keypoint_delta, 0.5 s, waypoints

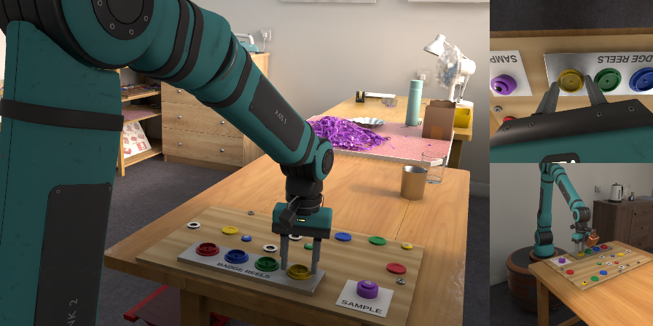R 121 466 862, 0 100 0, -97 0 23, 49. Camera 508, 1 29 96, 100 -3 0

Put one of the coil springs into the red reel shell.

R519481571478500506521500496
